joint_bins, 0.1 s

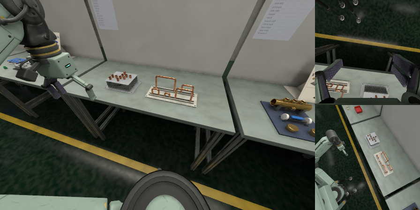R joints -107 112 60 96 -118 -114 -1, 480 348 246, 0 0 -100, 0 100 0, 120. Torso joints 618. Base. Camera 236 13 492, 71 12 -70, 16 -99 0

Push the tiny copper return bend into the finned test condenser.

129 128 129 128 128 128 128 255 128 148 140 129
